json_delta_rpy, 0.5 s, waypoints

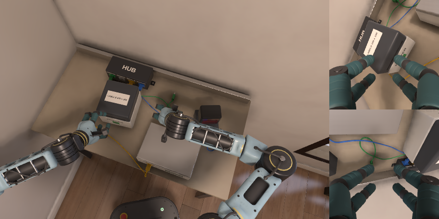R 501 -209 173, 56 6 -83, 35 89 30, 30, tips 19 -23 131, 19 23 131, -19 23 131, -19 -23 131. L 497 43 212, 62 -38 -69, -77 -11 -63, 30, tips 19 23 131, 19 -23 131, -19 -23 131, -19 23 131. Base. Camera 158 -138 1084, 36 -7 -93, -18 -98 0

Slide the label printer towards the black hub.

{"right": {"position": {"x": 5.7, "y": 3.2, "z": -2.4}, "rotation": {"roll": -0.2, "pitch": 0.4, "yaw": 0.0}, "index": {"index_x": 0.0, "index_y": 0.1, "index_z": -0.1}, "middle": {"middle_x": 0.0, "middle_y": -0.8, "middle_z": 0.0}, "ring": {"ring_x": 0.0, "ring_y": 0.7, "ring_z": 0.2}}, "left": {"position": {"x": 5.9, "y": 3.1, "z": -3.2}, "rotation": {"roll": -0.2, "pitch": 0.4, "yaw": 0.0}, "thumb": {"thumb_x": 0.0, "thumb_y": -0.3, "thumb_z": 0.5}, "index": {"index_x": 0.0, "index_y": 0.2, "index_z": 0.6}, "middle": {"middle_x": 0.0, "middle_y": 0.3, "middle_z": 0.1}, "ring": {"ring_x": 0.0, "ring_y": 0.4, "ring_z": 0.1}}, "base": {"forward": 80.3, "left": 27.1, "turn_left": 0.4}}
